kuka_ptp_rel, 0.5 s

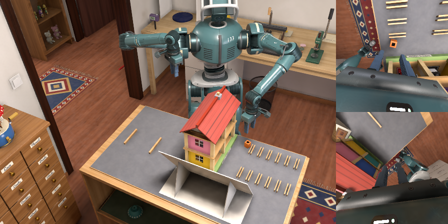R joints 132 68 -98 128 -58 104 123, 299 -260 390, 0 0 -100, -87 -49 0, 24. L joints 106 22 -127 88 -71 61 99, 497 121 141, -1 1 -100, 68 -73 -1, 44. Torso joints 489. Base. Camera 1823 -249 1419, -76 -3 -65, 1 100 -6

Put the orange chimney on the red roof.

R: PTP_REL {A1 -0.03, A2 0.01, A3 -0.03, A4 0.05, A5 -0.04, A6 -0.05, A7 0.02}
L: PTP_REL {A1 -9.74, A2 -1.47, A3 1.15, A4 -5.92, A5 -6.11, A6 -3.01, A7 -0.03}
